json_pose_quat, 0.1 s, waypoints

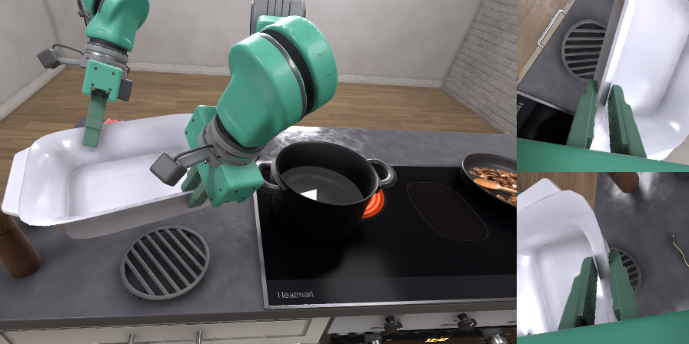R 471 -53 1148, 51 -15 -85, -78 -49 -38, 16. L 567 147 1150, -20 -44 -87, -76 -49 42, 15. Base. Camera 880 244 1457, -79 -1 -62, -8 99 9
{"right": {"position": [0.471, -0.053, 1.148], "rotation": [0.071, -0.823, 0.498, -0.266], "gripper": 0.016}, "left": {"position": [0.567, 0.147, 1.150], "rotation": [0.251, 0.862, -0.441, 0.010], "gripper": 0.015}, "base": [0.000, 0.000, 0.000]}

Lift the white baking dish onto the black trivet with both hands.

{"right": {"position": [0.472, -0.053, 1.131], "rotation": [0.059, -0.823, 0.501, -0.262], "gripper": 0.001}, "left": {"position": [0.568, 0.148, 1.135], "gripper": 0.000}, "base": [0.000, -0.001, 0.000]}
